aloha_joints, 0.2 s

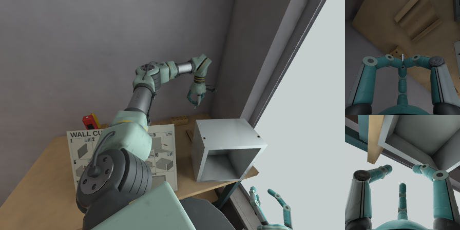R joints 9 25 -46 120 10 -17 23, 444 42 883, 66 75 5, -2 -4 100, 50, tips 0 -33 147, 28 16 147, -28 16 146. L joints 113 59 -111 69 -119 113 -148, 530 517 1010, 3 5 -100, -49 -87 -6, 2, tips 0 10 131, 7 -4 131, -8 -4 131. Torso joints 328. Base. Head 57 36. Camera 73 76 1378, 44 68 -59, 84 -55 0
[1.977, 1.023, -1.941, 1.202, -2.071, 1.964, -2.586, 0.02, 0.000, 0.010, 0.131, 0.007, -0.004, 0.131, -0.008, -0.004, 0.131, 0.157, 0.433, -0.796, 2.100, 0.173, -0.299, 0.405, 0.35, 0.000, -0.033, 0.147, 0.028, 0.016, 0.147, -0.028, 0.016, 0.146, 0.328, 0.000, 0.000, 0.000, 0.994, 0.626]

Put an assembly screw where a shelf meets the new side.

[2.069, 0.953, -1.925, 1.341, -2.073, 2.051, -2.517, 0.00, 0.000, 0.006, 0.128, 0.002, -0.001, 0.127, -0.003, -0.001, 0.128, 0.157, 0.432, -0.796, 2.100, 0.173, -0.300, 0.405, 0.35, 0.000, -0.033, 0.147, 0.028, 0.016, 0.147, -0.028, 0.017, 0.146, 0.328, 0.000, 0.000, 0.000, 0.992, 0.626]
